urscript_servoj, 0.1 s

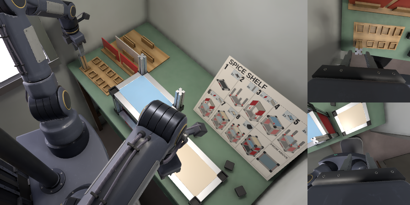R joints -55 -6 -23 103 -19 93 33, 303 -170 1145, 0 0 -100, 1 -100 0, 42. L joints 75 7 15 107 -15 49 -32, 216 543 919, 0 0 -100, 35 -94 0, 42. Torso joints 496. Base. Camera 211 -342 1746, 22 49 -85, 92 -40 0
servoj([-0.9555, -0.0968, -0.4011, 1.8054, -0.3282, 1.6148, 0.5717]) # right
rq_move(157) # right
servoj([1.3172, 0.1300, 0.2633, 1.8682, -0.2675, 0.8564, -0.5625]) # left
rq_move(159) # left
set_torso([0.496])
set_base([0.000, 0.000, 0.0000])

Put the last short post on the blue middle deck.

servoj([1.3147, 0.1443, 0.2603, 1.8746, -0.2759, 0.8374, -0.5548]) # left
set_base([0.000, 0.000, -0.0001])
